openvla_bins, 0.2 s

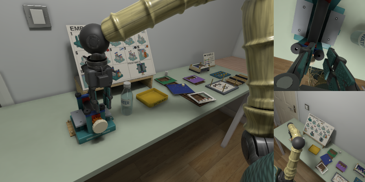R -133 48 527, -4 87 49, 83 -25 50, 31. Base. Camera 458, 5 -87 -49

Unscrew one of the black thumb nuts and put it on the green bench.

128 128 129 124 205 174 72 128 128 128
